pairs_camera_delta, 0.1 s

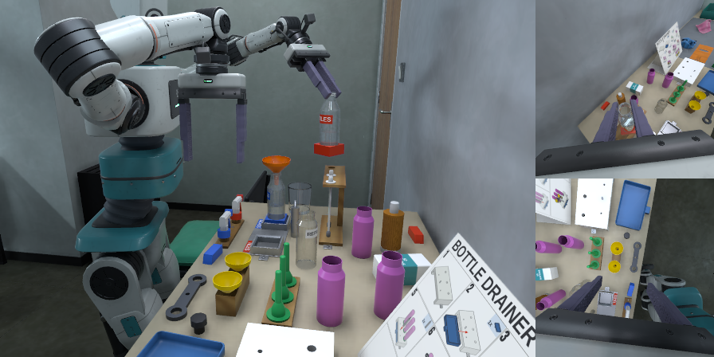R -113 -48 795, -1 98 22, -98 -5 17, 103. L 176 -237 1046, 44 83 -34, -79 18 -59, 28. Base. Camera 483, -1 -96 -28

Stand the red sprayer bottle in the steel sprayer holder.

R: position x=+0 y=+0 z=+0 rotation rx=-0.1 ry=+0.0 rz=-0.1 | L: position x=-46 y=+30 z=-15 rotation rx=+0.2 ry=+9.0 rz=+3.2 grip=-4 | base forward=+0 left=+0 turn_left=+0.0
